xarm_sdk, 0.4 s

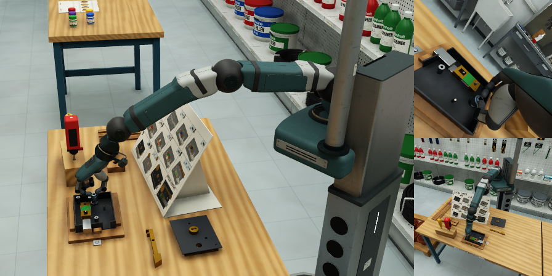R 493 609 44, -3 -12 -99, 54 84 -12, 3, tips 17 33 107, 18 57 108, 6 45 63. Base. Camera -753 1470 1080, 59 -65 -48, -73 -69 3
arm.set_servo_cartesian([493.2, 608.5, 44.1, -173.3, 2.3, 147.5])
arm.set_gripper_position(25)
arm.move_thumb(16.9, 33.1, 106.7)
arm.move_index(18.4, 57.3, 108.1)
arm.move_middle(6.4, 44.5, 62.8)
base.move(0.0, 0.0, 0.0)

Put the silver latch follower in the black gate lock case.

arm.set_servo_cartesian([493.3, 608.7, 45.6, -176.2, 2.6, 147.9])
arm.set_gripper_position(0)
arm.move_thumb(16.7, 40.2, 101.5)
arm.move_index(21.3, 45.3, 99.8)
arm.move_middle(6.4, 44.6, 62.8)
